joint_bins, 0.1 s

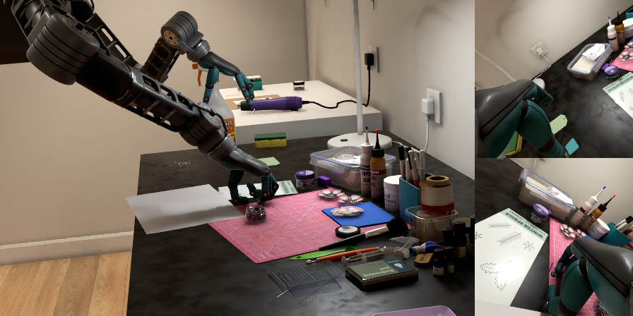R joints 38 70 -79 106 17 -41 76, 473 -357 0, 1 0 -100, 100 -8 1, 13, tips 17 27 106, 17 67 107, 6 43 75, -10 40 66. L joints 30 5 -54 111 -3 -103 53, 457 -48 184, 0 0 -100, -100 0 0, 96, tips 15 12 123, 21 -106 124, 4 -106 125, -13 -107 122. Torso joints 527. Camera 303 -1830 462, 9 97 -23, 99 -11 -8

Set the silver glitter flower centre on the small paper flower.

126 126 131 129 125 118 138 35 128 128 128 128 128 128 128 128 128 128 128 128 128 128 128 128 128 128 128 255 128 128 128 128 128 128 128 128 128 128 128 128 128
